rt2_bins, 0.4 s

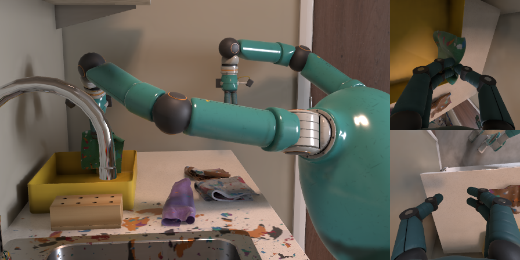R 488 -55 148, 0 0 -100, -68 74 0, 45, tips 0 -32 146, 12 31 146, -12 30 146. L 631 401 148, 37 -39 -84, 59 -61 54, 0, tips 0 7 144, 12 -9 145, -12 -8 145. Base. Camera -451 1310 412, 61 -77 -18, -78 -62 -1

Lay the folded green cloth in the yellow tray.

0 128 128 128 128 128 128 164 128 128 128 128 128 128 128 128 128 124 131 114 124 125 128 255 128 128 128 128 128 128 128 128 128 128 128 128
